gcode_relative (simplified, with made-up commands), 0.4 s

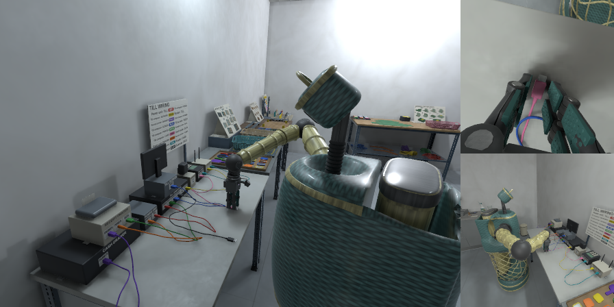R 553 -200 829, 0 -1 -100, -25 97 -1, 28. Base. Camera -106 699 1474, 58 -76 -31, -79 -61 2

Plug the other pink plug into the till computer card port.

G91 G1 X11.9 Y3.0 Z-12.8 A0.1 B0.0 C-0.5 S27.5
